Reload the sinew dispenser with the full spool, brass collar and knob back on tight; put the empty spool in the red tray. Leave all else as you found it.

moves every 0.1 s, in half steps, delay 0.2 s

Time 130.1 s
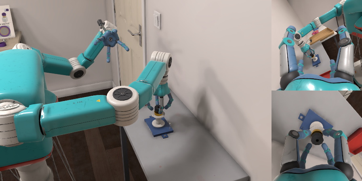C531 R520651470500600500508500600046t500470623i530500623m500529623r470500623e486607406 L469601520516507402406471483126t500573623i573500623m500427623r427500623e410650568

hold
hold
R498496499500496500500t500504500i496500500m500496500r504500500
R498496499500494500500t500505500
R497496501500494500500t500505500i495500500m500495500r504500500
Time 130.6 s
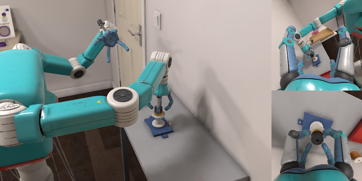C531 R520651470500600500518500598045t500471623i529500623m500529623r471500623e486607406 L469601520516507402406471483126t500573623i573500623m500427623r427500623e410650568

R496498500500494500500t500505500i495500500m500495500r505500500
R496498498500492500500t500505500i495500500m500495500
R498498499500484500500t500505500i495500500m500495500r504500500
R498496499501446498500t500505500i495500500m500495500r505500500
R498496499503406497500t500500499i500500499m500501500
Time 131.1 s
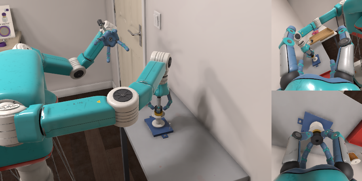C531 R520651470499600500509500600031t500478623i523500623m500523623r477500623e486607407 L469601520516507402406471483126t500573623i573500623m500427623r427500623e410650568

R498496499503386497500t500502499i499500499m500499499r501500500
R498498499503384499500t500509496i488500495m500487494r511500495
R498498499503384499500t500516492i478500489m500476488r520500489
R498496499503380497500t500516493i478500490m500477489r521500489
R498496499503380497500t500515493i480500490r520500490
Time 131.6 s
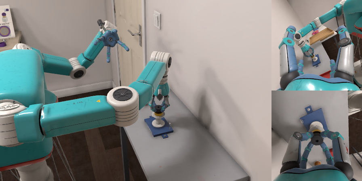C531 R520651470500600500421500561028t500480623i521500622m500521623r479500623e486606406 L469601520516507402406471483126t500573623i573500623m500427623r427500623e410650568

R498496499503384499500
R498496499503384499500
R498496499503382497500
R498496499503380497500
R498496499503382499500
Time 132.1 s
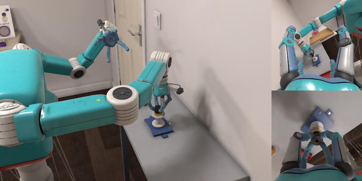C531 R520651470500600500406499465027t500480623i520500622m500521623r479500623e486606407 L469601520516507402406471483126t500573623i573500623m500427623r427500623e410650568

R499496497503382499500
R499496497505384498500
R499496497505382498500t500515493i480500490m500477489r521500489
R499496497503382499500t500517491i477500488m500475487r524500487
R499496497503384499500t500520490i474500486m500473485r526500485
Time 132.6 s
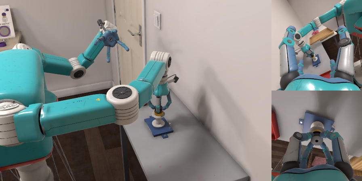C531 R520651470500600500503500400027t500480623i520500622m500521623r479500623e486605406 L469601520516507402406471483126t500573623i573500623m500427623r427500623e410650568

R499496497503382499500t500521489i473500485m500472484r527500484
R499496497503382497500
R499496497503384499500
R501496498504382500500
R501496498504382500500
